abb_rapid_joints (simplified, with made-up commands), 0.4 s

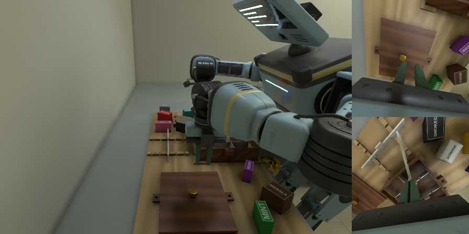R joints 112 33 -82 118 91 -96 -67, 412 -106 151, 3 1 -100, -47 -88 -2, 3. L joints 117 49 -89 114 94 -92 -25, 451 218 142, 0 -1 -100, -100 0 0, 21. Torso joints 436. Base. Camera 558 754 511, -4 -92 -39, -100 4 2
T_ROB_R: MoveAbsJ [112.4,33.0,-82.0,117.8,91.4,-96.5,-67.4], v10, fine, tool0;
T_ROB_R: g_MoveTo 2.8;
T_ROB_L: MoveAbsJ [117.0,49.4,-89.1,114.4,93.6,-91.9,-25.0], v10, fine, tool0;
T_ROB_L: g_MoveTo 21.2;
Set_torso [435.7];
Set_base [0.0,0.0,0.0];

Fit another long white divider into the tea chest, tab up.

T_ROB_R: MoveAbsJ [111.1,35.2,-80.6,134.4,93.1,-97.3,-77.9], v300, fine, tool0;
T_ROB_R: g_MoveTo 0.0;
T_ROB_L: MoveAbsJ [116.9,49.4,-89.1,114.3,93.5,-91.8,-25.1], v10, fine, tool0;
